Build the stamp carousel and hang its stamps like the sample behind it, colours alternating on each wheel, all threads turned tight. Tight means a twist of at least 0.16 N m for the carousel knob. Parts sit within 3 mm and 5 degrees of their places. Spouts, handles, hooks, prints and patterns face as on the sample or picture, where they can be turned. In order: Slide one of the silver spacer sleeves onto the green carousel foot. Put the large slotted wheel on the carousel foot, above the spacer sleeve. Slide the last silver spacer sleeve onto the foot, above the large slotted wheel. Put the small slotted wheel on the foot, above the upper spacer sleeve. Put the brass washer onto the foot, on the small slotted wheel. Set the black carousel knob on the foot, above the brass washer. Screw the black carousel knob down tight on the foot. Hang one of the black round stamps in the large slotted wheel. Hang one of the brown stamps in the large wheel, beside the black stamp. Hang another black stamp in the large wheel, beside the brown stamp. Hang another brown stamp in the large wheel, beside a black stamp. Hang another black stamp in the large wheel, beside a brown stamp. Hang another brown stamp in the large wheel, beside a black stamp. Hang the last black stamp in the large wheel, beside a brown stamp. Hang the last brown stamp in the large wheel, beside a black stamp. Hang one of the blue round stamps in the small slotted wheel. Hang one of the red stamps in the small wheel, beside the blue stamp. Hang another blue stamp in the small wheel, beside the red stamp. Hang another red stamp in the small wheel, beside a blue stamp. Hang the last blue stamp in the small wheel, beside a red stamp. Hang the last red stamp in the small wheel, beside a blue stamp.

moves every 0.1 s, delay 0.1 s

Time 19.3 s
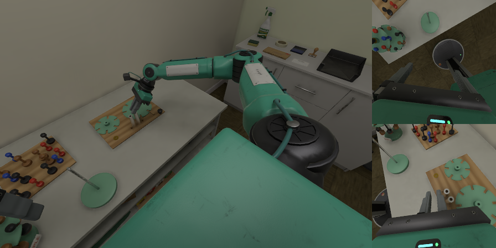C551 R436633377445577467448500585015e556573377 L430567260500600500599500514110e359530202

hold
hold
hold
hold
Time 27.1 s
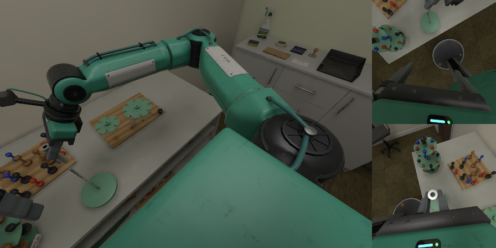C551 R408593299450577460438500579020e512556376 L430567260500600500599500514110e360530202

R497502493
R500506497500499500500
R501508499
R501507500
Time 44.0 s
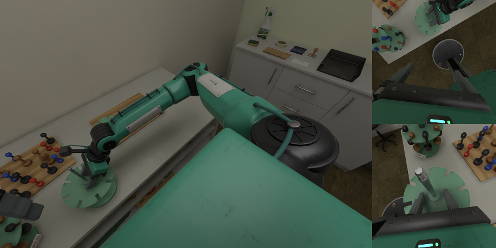C551 R410643298450577460437500578050e512581372 L430567260500600500599500514110e360530202

R521476523500503500500
R520483535500506500500
R518495544500509500500e537490509
R516502550500511500500
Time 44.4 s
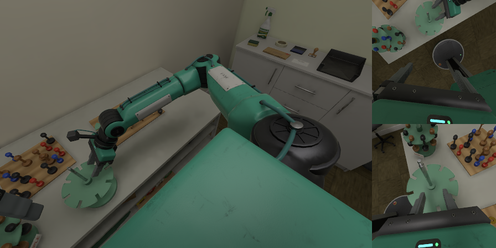C551 R417634308448577462441500581046e523576376 L430567260500600500599500514110e359530202

R516504554500512500500
R517505555500513500500
R517505555500513500500
R517506555500513500500e530496500
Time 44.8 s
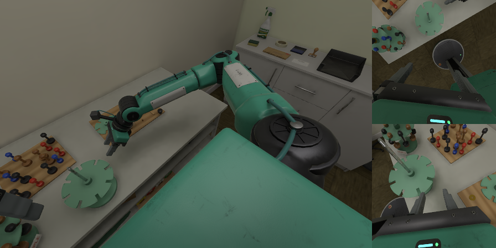C551 R423636330442577471455500590046e540574378 L430567260500600500599500514110e359530202

R517505555500513500500e529493500
R517505555500513500500
R517505554500513500500
R516505554501513500500
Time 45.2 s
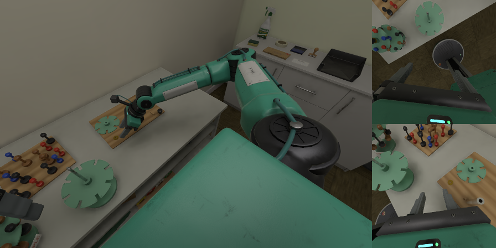C551 R430638353438577482473500596046e553572378 L430567260500600500599500514110e359530202

R516505553501512500500
R513505547500511500500
R510505539500509500500e505499499
R504508527500507500500e498501500
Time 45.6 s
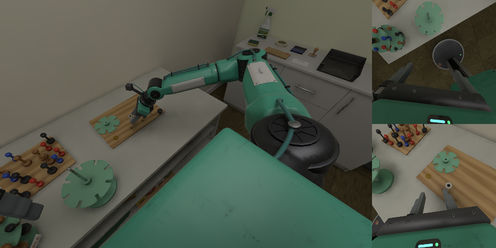C551 R436641376436577493490500600046e560572377 L430567260500600500599500514110e359530202

R498510517501505500500e493502501
R494510507
R493507502
R496505498
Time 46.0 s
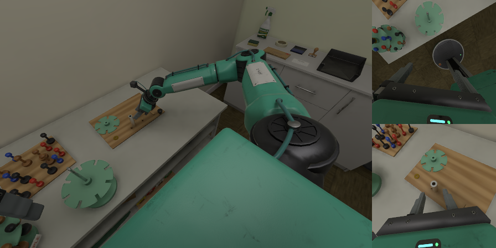C551 R436645384436577498497500600046e559572377 L430567260500600500599500514110e359530202

hold
hold
hold
hold
hold
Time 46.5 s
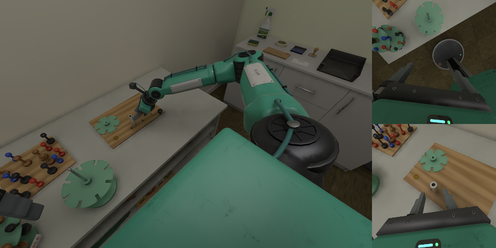C551 R435647384436577498497500600046e558573377 L430567260500600500599500514110e359530202

R499498499
hold
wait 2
R497504499
R492510499
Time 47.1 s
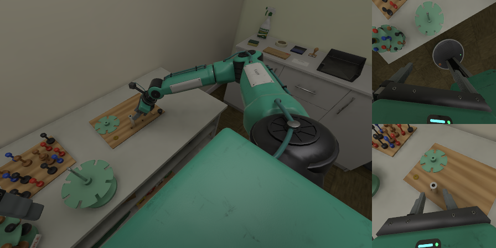C551 R434647384436577499497500600046e557573377 L430567260500600500599500514110e359530202

R489514498
R488515499
R488514499
R489512499
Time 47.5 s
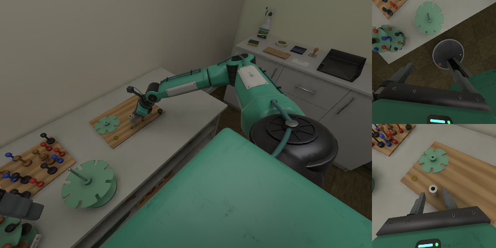C551 R430653384436577498497500600046e553576377 L430567260500600500599500514110e359530202

R492509498
R495506498
R497502499
R499500499
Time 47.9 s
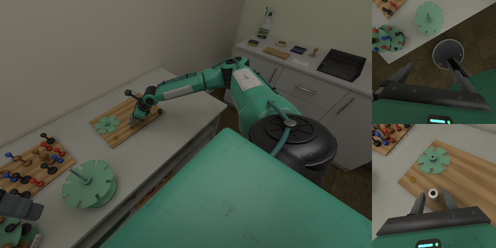C551 R426657384436577498497500600046e548579377 L430567259500600500599500514110e359530202

hold
R501499499500500500469
hold
hold
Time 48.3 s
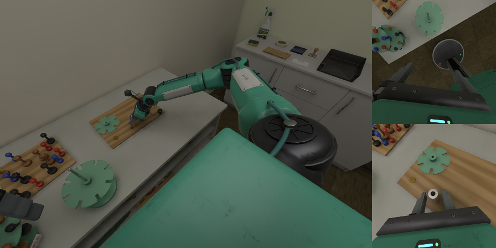C551 R426657384436577498497500600029e548579377 L430567259500600500599500514110e359530202

hold
hold
R500499499500500500493
R500499499500500500504
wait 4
R500489498
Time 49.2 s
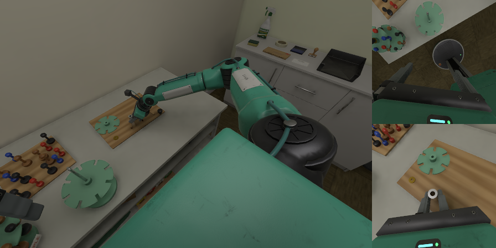C551 R426657384436577498497500600020e548579377 L430567260500600500599500514110e359530202

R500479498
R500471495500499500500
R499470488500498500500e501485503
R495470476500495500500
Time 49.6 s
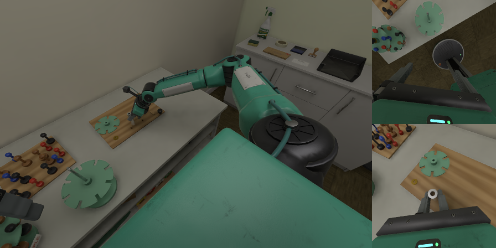C551 R426650384436577498497500600020e549577377 L430567259500600500599500514110e359530202

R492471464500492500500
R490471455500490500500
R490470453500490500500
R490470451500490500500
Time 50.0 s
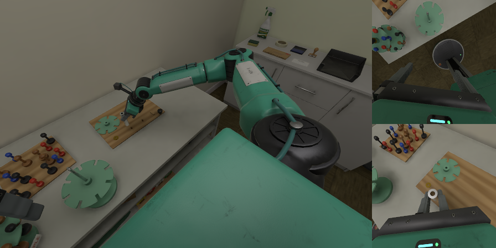C551 R423638371436577492487500599019e548572379 L430567259500600500599500514110e359530202

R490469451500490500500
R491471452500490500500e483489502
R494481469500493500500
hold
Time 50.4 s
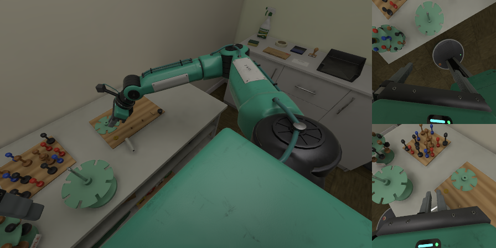C551 R419626351438577483473500596014e543568379 L430567260500600500599500514110e359530202

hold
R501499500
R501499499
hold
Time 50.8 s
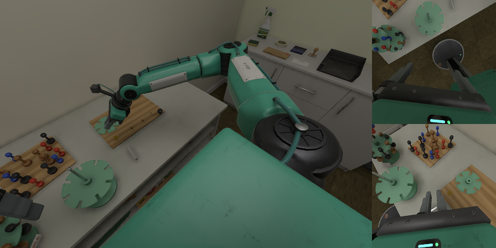C551 R419624348439577481471500596014e542567379 L430567260500600500599500514110e359530202

hold
hold
R501503501501504496527
R501507503502507491500
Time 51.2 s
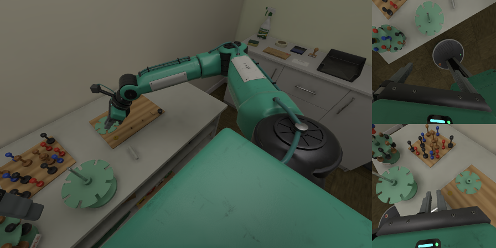C551 R419625348439577482471500596014e542567379 L430567260500600500599500514110e359530202

R501510504503510488500
R502511506503511486500
R503511506502512486500
R503511505502512485500
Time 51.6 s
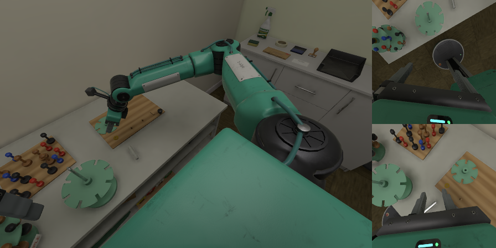C551 R419629351452587493485500599041e535565380 L430567260500600500599500514110e359530202

R503511505501513485500
R503510504500513485500
R503511504500512485500
R503511504499512485500
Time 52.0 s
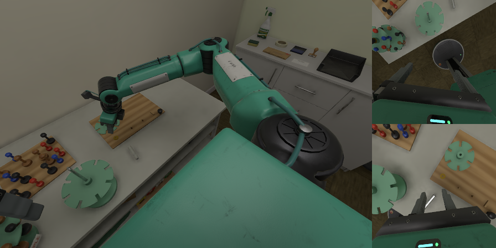C551 R421634353471596501504501600041e526563378 L430567260500600500599500514110e359530202

R503510503498512485500e473497494
R504510503498512486500
R504510503498512486500
R504511503496512486500
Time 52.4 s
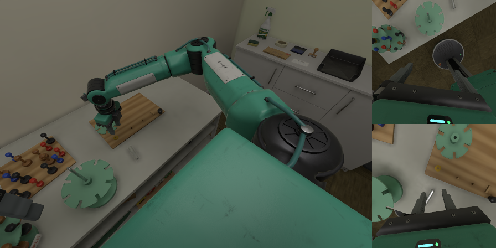C551 R422639355493600501521500598041e515562376 L430567259500600500599500514110e360530202

R503510503495512486500
R503509502495512486500
R503509501495512486500
R503509501494512486500
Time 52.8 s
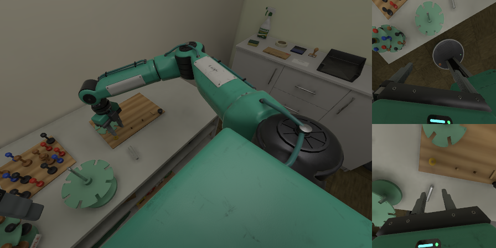C551 R423643356513599494538500592041e506565373 L430567259500600500599500514110e360530202

R503509501493512487500
R503508501493512488500
R503509501493512488500
R502508501492512488500
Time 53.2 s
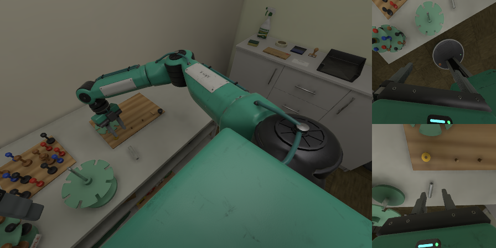C551 R424648357529594481554500584041e498569369 L430567259500600500599500514110e360530202

R501509500491512488500e478515484
R502509500491512489500e478515484
R502509500490512490500e479517483
R503510499490511490500
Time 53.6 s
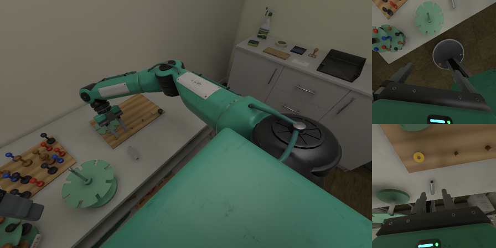C551 R424652358540584463568500573041e491576363 L430567259500600500599500514110e360530202

R505512496492509492500
R506513493494507494500
R507511493
R506508493
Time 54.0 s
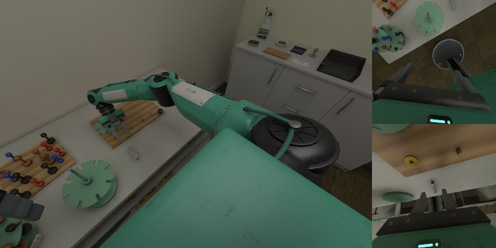C551 R425657356543574449577500564041e486583358 L430567259500600500599500514110e360530202

R505504496
hold
hold
hold
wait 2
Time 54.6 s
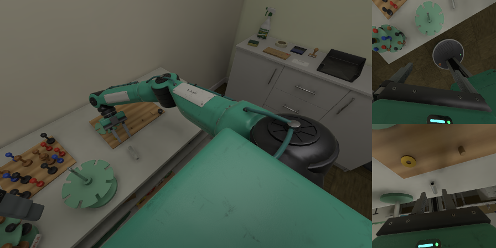C551 R426659355543574449577500564041e487584358 L430567259500600500599500514110e360530202

hold
R502499500
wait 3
R505506494
R508513490
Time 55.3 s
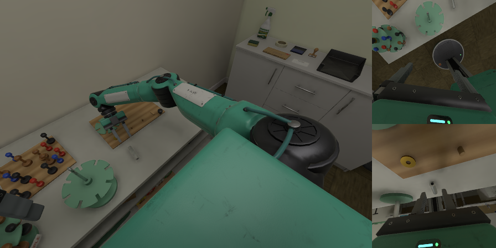C551 R427659355543574449577500564041e487584358 L430567259500600500599500514110e360530202

R510517488
R509516489
R509514489
R508511490
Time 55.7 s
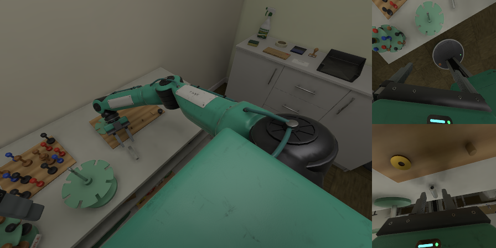C551 R430665351543574449577500564041e490588359 L430567259500600500599500514110e360530202

R507509492e500502500
R506508494e499502499
hold
R502501498
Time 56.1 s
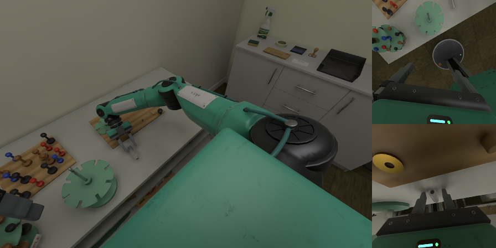C551 R432670348543574449577500564041e492589360 L430567259500600500599500514110e360530202

R501499499
R501499499500499500473
hold
R501499499500500500500
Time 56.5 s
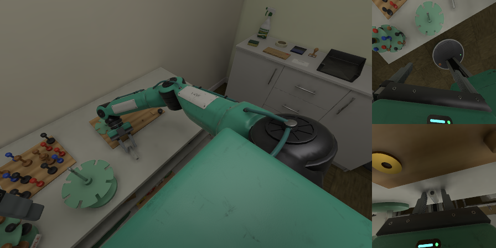C551 R433670347543574449576500565026e492589360 L430567259500600500599500514110e360530202

hold
hold
R501499500500500500493
R501499500500500500504
hold
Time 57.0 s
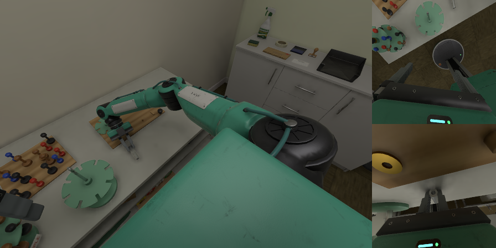C551 R433670347543574449576500565019e492589360 L430567259500600500599500514110e360530202

R501499499
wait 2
R501489499
R501478499
R500470498502498502500
R500469495504495504500
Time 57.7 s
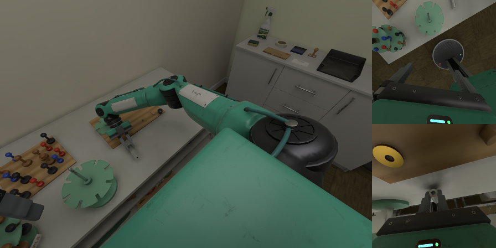C551 R433666347543574449576500565019e494587361 L430567259500600500599500514110e360530202

R498472491506491506500
R496476489508488508500
R494478487509486510500e500477506
R495478487509486511500
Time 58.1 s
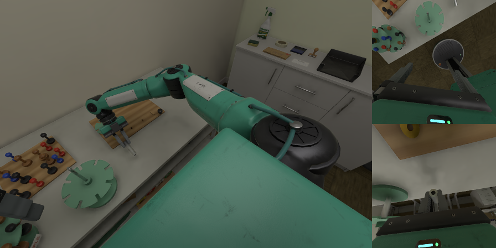C551 R431655344542582461568500573019e497579366 L430567259500600500599500514110e359530202

R495478487509486511500
R494478487508486512500
R493477487507486512500
R493477487506486512500
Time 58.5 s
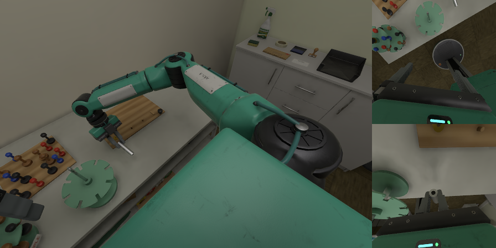C551 R429646339533592480552500586019e498570369 L430567259500600500599500514110e360530202

R493477487506486513500
R493477486505486513500
R493477485504486513500
R493477485504486514500e504484503
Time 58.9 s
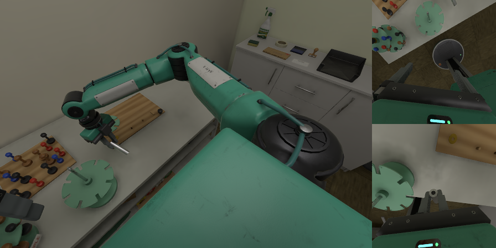C551 R425637334518598494533500594019e500564371 L430567259500600500599500514110e360530202

R493477485503486514500
R493477485502486514500
R492476485502486514500
R492476484501486514500
